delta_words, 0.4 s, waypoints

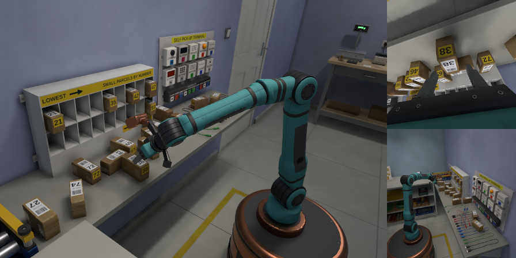R -150 614 912, -51 77 39, -62 -1 -79, 67. Base. Camera 728, 4 46 89, 100 -9 0

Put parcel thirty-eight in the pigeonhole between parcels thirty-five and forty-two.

R right 8 down 5 away 2 tipaway 0 B500500500
